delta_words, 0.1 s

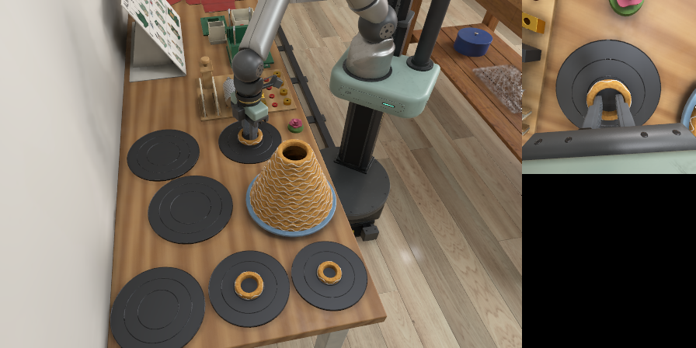R -34 771 841, 0 100 0, 60 0 -80, 21. Camera 1621, 0 75 67, 100 0 0

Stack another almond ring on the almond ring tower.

R right 1 up 30 near 4 ccw 4 open 3
